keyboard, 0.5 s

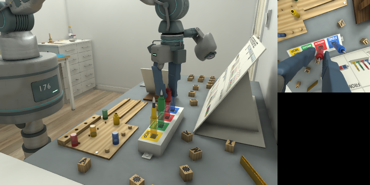R 95 216 593, 2 100 1, 86 -2 51, 26. Base. Camera 336, -1 34 94, 100 2 0

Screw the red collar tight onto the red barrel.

> a10 r1 w8 q59
